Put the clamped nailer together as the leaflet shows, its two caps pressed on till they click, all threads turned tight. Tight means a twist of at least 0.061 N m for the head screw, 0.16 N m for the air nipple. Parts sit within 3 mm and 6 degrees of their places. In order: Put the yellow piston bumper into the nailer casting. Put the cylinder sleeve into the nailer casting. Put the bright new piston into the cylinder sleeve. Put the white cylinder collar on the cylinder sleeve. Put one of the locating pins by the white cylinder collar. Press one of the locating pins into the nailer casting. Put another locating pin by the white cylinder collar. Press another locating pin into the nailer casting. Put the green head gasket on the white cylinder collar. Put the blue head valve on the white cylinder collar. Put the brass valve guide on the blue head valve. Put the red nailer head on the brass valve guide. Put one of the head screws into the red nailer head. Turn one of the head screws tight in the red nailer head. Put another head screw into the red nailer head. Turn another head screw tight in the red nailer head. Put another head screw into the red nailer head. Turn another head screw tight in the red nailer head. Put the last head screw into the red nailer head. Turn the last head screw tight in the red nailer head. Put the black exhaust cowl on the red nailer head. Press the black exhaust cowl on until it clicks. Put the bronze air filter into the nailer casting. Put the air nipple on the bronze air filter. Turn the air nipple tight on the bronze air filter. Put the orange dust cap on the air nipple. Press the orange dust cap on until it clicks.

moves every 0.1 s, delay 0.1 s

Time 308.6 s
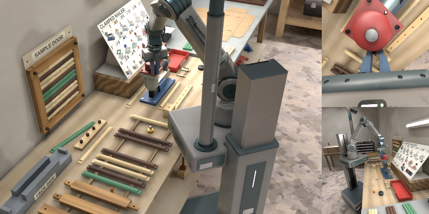C536 R493751652500600500589500546013e514637587

R501499501500450500487
R500500501500489500500
R499500499500531500500e490505491
R498500498500553500500
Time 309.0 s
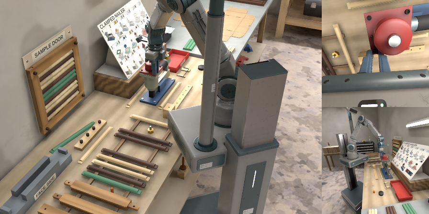C536 R494751653500600500550500586013e519634592

R498500498500557500500e481510484
R499500500500557500500
R499500500500557500500
R499500501500558500500e479515484
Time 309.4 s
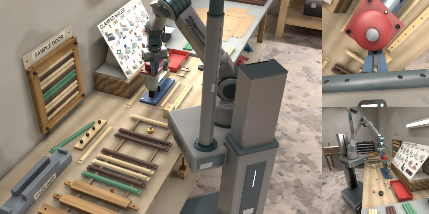C536 R493751652500600500597500526007e512638586

R499500501500550500510
R501500501501511500506
R503500500501469500500
R503500500500447500500e517487512
